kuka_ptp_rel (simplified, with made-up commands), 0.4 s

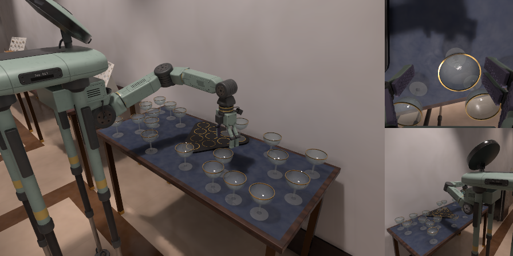R joints 9 111 95 85 71 87 -76, 576 -451 158, 3 -1 -100, -30 -95 0, 106. Torso joints 584. Base. Camera -243 -1039 714, 64 63 -44, 69 -73 -3

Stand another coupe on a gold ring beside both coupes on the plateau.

PTP_REL {A1 2.21, A2 -0.30, A3 0.99, A4 1.80, A5 -0.83, A6 -1.28, A7 -8.96}
